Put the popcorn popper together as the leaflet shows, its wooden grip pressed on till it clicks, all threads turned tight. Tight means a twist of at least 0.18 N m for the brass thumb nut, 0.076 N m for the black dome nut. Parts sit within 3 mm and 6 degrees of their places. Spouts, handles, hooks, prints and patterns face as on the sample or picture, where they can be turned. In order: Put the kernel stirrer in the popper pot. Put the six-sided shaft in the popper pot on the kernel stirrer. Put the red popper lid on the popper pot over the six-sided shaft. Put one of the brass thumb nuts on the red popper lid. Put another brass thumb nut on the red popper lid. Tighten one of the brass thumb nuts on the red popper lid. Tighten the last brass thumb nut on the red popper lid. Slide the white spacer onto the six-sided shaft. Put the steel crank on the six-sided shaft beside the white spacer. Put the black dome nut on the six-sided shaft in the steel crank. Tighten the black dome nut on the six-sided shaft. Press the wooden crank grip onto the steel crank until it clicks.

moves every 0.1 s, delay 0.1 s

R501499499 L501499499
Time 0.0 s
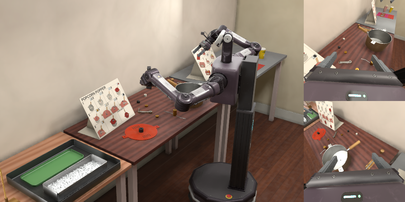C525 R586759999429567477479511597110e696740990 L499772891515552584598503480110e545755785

R501497499 L501497499
R501492499e499492501 L501492499e499492501
R501484499e499484501 L501485499e499484501
R501478499e499479501 L501478499e499479501
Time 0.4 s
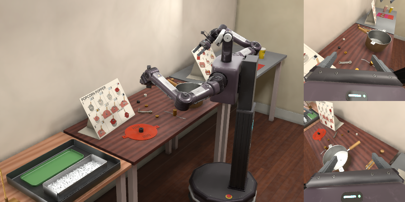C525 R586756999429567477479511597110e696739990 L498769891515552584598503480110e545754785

R501475499e498479502 L501475499e498480502
R501478499e498481502 L501478499e498482502
R501480499e498481502 L501480500e499482502
R501481500e499481502 L501481500e499481501
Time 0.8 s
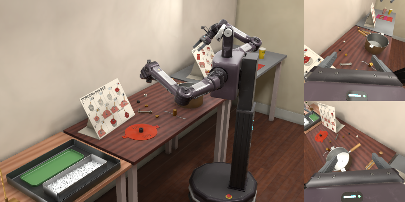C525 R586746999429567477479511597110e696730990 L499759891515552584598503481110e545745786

R501481500e499480501 L501481499e499480501
R501479499e499479501 L501479499e499480501
R501479499e499480501 L501479499e499480501
R501482499e499482501 L501482499e499482501
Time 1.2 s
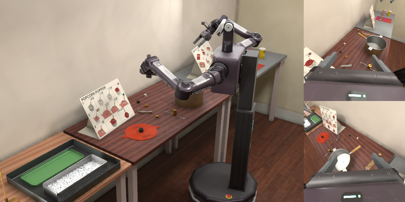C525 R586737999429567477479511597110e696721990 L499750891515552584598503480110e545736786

R501483499e499483501 L501483499e499484501
R501486499e500485501 L501487499e500485500
R501492499e500488500 L501493499e500488500
hold
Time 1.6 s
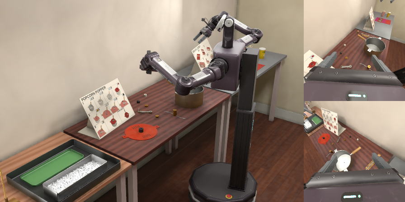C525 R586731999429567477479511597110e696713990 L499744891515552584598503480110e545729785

hold
hold
hold
hold
B495497494
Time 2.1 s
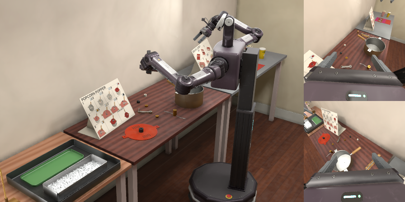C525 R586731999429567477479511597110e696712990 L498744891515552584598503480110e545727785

B485490483
B472482469
B461476458
B454472450
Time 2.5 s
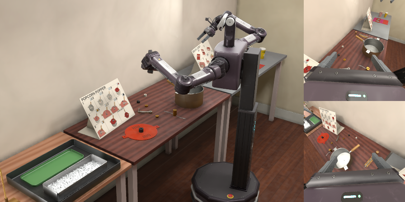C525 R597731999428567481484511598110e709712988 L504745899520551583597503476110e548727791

B450471447
B451471448
B456474452
B465479461
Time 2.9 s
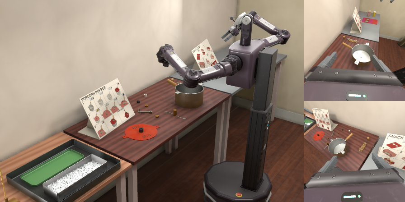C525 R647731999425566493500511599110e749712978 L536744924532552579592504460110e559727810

B475485472
B488493486
hold
hold
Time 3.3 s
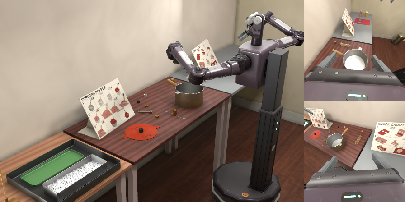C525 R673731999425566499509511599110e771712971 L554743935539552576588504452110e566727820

hold
hold
hold
hold
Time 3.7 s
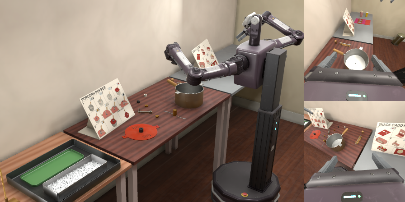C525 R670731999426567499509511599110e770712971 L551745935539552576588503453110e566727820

hold
hold
hold
L500501498500500500460
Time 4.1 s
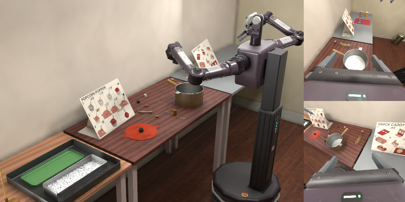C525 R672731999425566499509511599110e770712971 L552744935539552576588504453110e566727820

L501504496497498499460
L501509495494496498460
L499516493491493496500
L498521491489491495460
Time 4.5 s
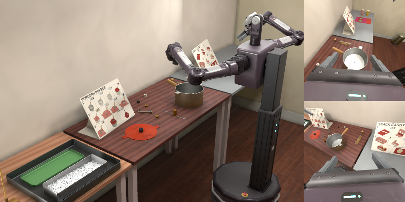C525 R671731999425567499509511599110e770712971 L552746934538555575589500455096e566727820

L497524490488490495500
L498525490487489495500
L498525490487488495500
L498524489487488495500
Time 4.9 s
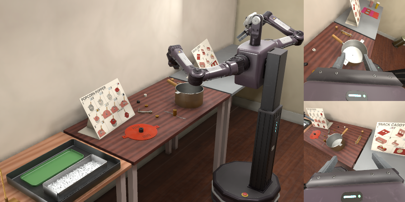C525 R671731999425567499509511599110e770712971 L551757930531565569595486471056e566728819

L498524489487488496500
L497525489488487496500
L497525489489487496500
L497524489488487497500
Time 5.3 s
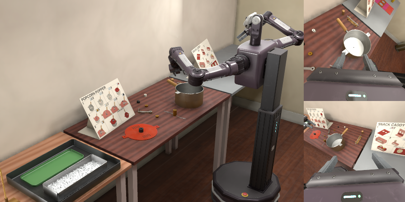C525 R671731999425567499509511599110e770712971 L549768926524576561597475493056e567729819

L498524490489486497500
L498524490489485498500
L498524488489485498500
L497523489490486498500e499498502
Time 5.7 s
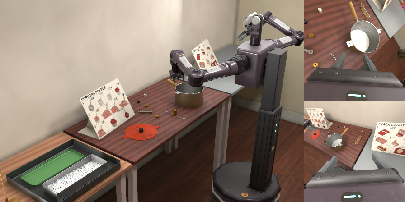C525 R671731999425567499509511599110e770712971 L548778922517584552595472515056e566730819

L497524489490485499500e498496503
L497523489491485500500e498500504
L498524489491485500500e498503505
L497524489491484500500
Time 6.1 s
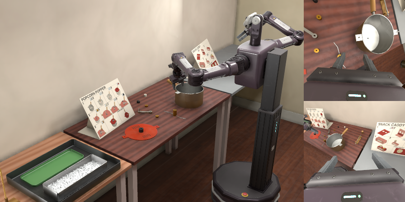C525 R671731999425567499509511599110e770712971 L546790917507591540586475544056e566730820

L497523489492484500500
L497523489492484501500
L497524488492484501500
L497523488492484502500
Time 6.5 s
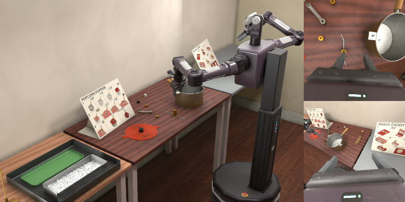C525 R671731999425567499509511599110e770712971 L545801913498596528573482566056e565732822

L497523489493484503500
L498523490493484503500e496500509
L498521490494485503500e496499510
L498517491495486503500e497503509
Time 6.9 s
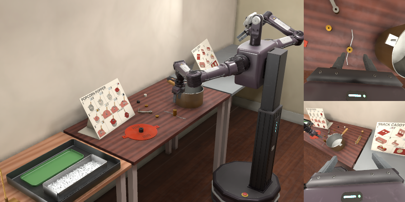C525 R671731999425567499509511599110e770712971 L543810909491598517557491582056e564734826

L499514492496489502500e498504507
L499509494498493502500e498499506
L500504496499497501500e499500504
Le499500503
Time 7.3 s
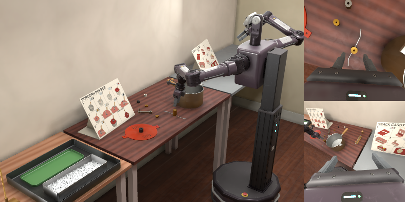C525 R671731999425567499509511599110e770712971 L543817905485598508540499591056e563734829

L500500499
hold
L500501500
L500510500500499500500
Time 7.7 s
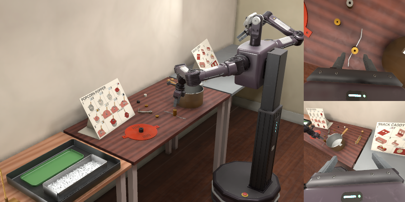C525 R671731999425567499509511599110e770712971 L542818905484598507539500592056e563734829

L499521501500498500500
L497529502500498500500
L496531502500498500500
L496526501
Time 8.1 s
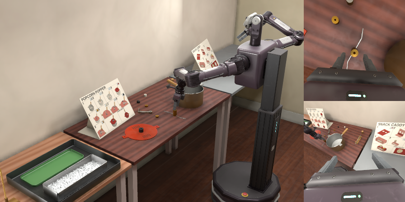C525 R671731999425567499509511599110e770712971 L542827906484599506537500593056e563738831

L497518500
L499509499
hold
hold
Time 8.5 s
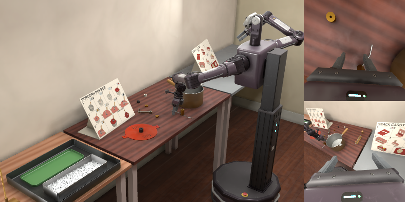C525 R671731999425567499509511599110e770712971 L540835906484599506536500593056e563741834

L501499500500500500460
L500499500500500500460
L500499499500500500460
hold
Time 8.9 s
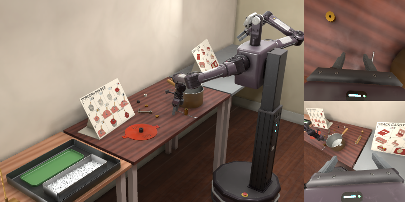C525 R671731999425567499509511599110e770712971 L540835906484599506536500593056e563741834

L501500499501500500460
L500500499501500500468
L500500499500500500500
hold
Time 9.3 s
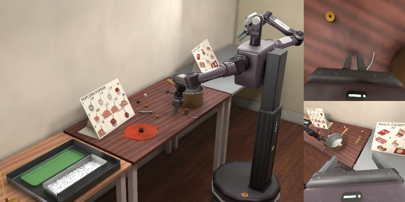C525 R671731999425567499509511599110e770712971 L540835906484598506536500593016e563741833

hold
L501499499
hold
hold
